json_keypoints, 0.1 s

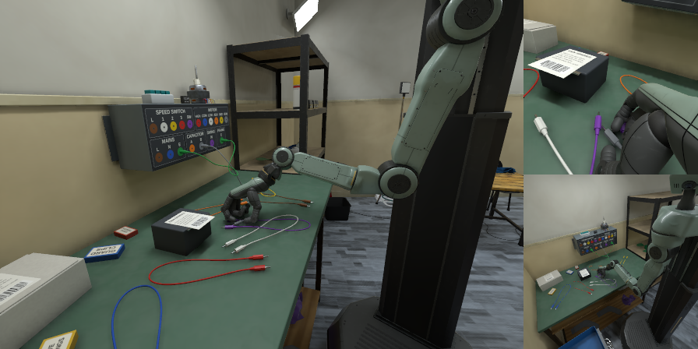R 422 -448 804, 39 20 -90, 45 -89 0, 13, tips 22 33 129, 23 79 130, 8 52 90, -14 48 80. Base. Camera 868 90 1173, -69 -67 -28, -69 73 -3
{"arm": {"points": [374.6, -471.0, 912.2, 414.0, -432.7, 804.2, 429.1, -462.4, 804.3], "thumb": [22.2, 33.4, 128.8], "index": [23.4, 79.4, 130.4], "middle": [8.0, 52.4, 89.5], "ring": [-13.5, 48.3, 79.9]}, "base": [0.0, 0.0, 0.000]}

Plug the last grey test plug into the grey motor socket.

{"arm": {"points": [373.0, -467.9, 906.1, 412.3, -429.5, 798.1, 427.3, -459.1, 798.1], "thumb": [22.0, 33.2, 128.4], "index": [23.3, 78.6, 130.6], "middle": [7.9, 52.5, 88.8], "ring": [-13.5, 48.3, 79.6]}, "base": [0.1, 0.0, 0.000]}
